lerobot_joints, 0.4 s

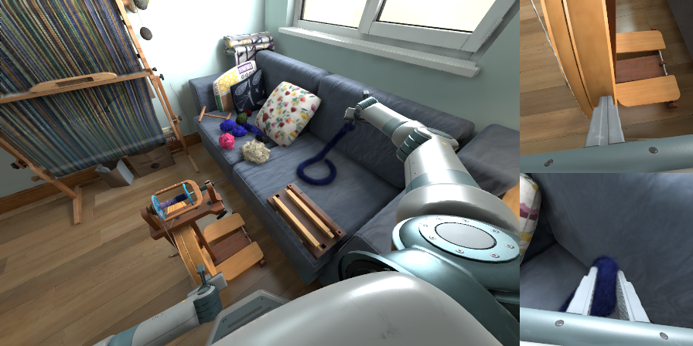R joints 59 64 -58 46 49 -43 -139, 692 -899 769, 49 -54 -68, -74 -68 0, 31. L joints 23 27 -91 113 -8 -89 -83, 380 89 452, 51 6 -86, 11 -99 -1, 0. Torso joints 577. Base. Head -26 47. Camera 125 -37 1302, 61 -30 -73, -43 -90 0
{"right_j1.pos": 58.6, "right_j2.pos": 63.7, "right_j3.pos": -57.8, "right_j4.pos": 46.3, "right_j5.pos": 48.9, "right_j6.pos": -43.4, "right_j7.pos": -139.1, "right_grip.pos": 25, "left_j1.pos": 23.3, "left_j2.pos": 27.3, "left_j3.pos": -90.5, "left_j4.pos": 113.0, "left_j5.pos": -7.7, "left_j6.pos": -89.3, "left_j7.pos": -83.5, "left_grip.pos": 0, "t1.pos": 577.3, "forward.pos": 0.0, "left.pos": 0.0, "turn_left.pos": 0.0, "pan.pos": -25.8, "tilt.pos": 47.0}

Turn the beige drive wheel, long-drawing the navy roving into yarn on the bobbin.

{"right_j1.pos": 56.7, "right_j2.pos": 65.4, "right_j3.pos": -58.0, "right_j4.pos": 52.8, "right_j5.pos": 46.1, "right_j6.pos": -45.0, "right_j7.pos": -133.2, "right_grip.pos": 21, "left_j1.pos": 27.2, "left_j2.pos": 28.4, "left_j3.pos": -89.1, "left_j4.pos": 122.5, "left_j5.pos": -11.4, "left_j6.pos": -97.9, "left_j7.pos": -86.6, "left_grip.pos": 0, "t1.pos": 576.9, "forward.pos": -0.1, "left.pos": 0.0, "turn_left.pos": 0.0, "pan.pos": -25.7, "tilt.pos": 47.0}
